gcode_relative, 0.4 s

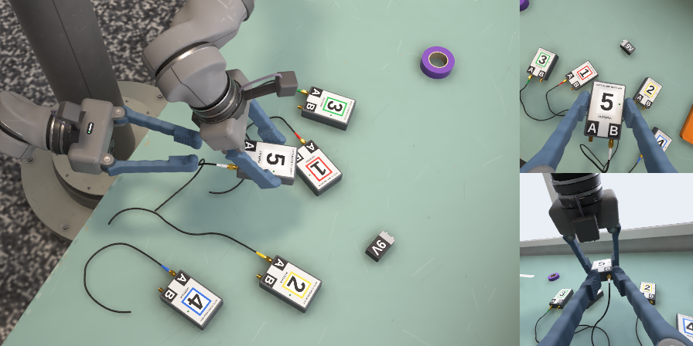R 555 -91 202, 77 63 -9, 63 -77 0, 19. L 632 -9 174, 33 27 -91, 64 -77 0, 53. Camera 952 -343 1081, -31 31 -90, 69 72 1

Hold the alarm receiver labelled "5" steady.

T1 G91 G1 X15.7 Y12.1 Z-14.1 A0.0 B0.0 C0.0 S15.5
T2 G91 G1 X0.0 Y0.0 Z0.0 A0.0 B0.0 C0.0 S43.7
